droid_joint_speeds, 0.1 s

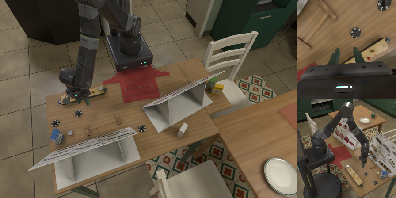R joints 43 48 93 0 39 -9, 360 -372 895, -1 0 -100, -56 -83 0, 42. Torso joints 528. Base. Camera 967 -253 1770, -49 23 -84, 36 93 4

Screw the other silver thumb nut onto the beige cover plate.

[0.00, 0.11, -0.38, 0.02, 0.23, -1.47, 0.62, 0.000, 0.000, 0.000, 0.00]
